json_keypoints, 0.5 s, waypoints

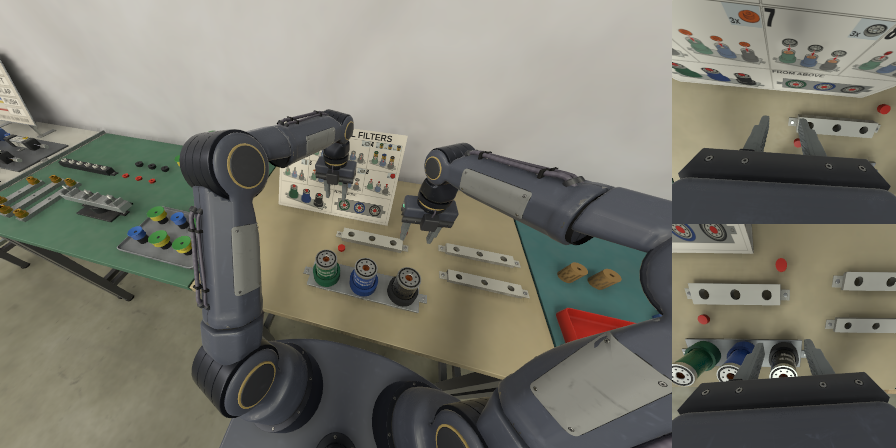R 439 -94 151, 0 0 -100, 10 -100 -1, 57. L 561 155 131, 0 0 -100, 0 -100 0, 42. Base. Camera 47 20 622, 62 16 -77, 25 -97 0
{"right": {"points": [438.9, -94.8, 271.2, 435.0, -55.9, 151.4, 442.5, -132.5, 151.0]}, "left": {"points": [561.1, 154.8, 250.9, 561.1, 123.9, 131.0, 561.1, 185.5, 130.9]}, "base": [0.0, 0.0, 0.000]}

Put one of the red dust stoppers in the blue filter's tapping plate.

{"right": {"points": [562.7, -241.4, 271.1, 559.8, -209.3, 151.1, 565.7, -273.1, 151.0]}, "left": {"points": [561.2, -42.5, 199.6, 561.3, -73.6, 79.7, 561.3, -12.0, 79.6]}, "base": [0.0, 0.1, 0.000]}
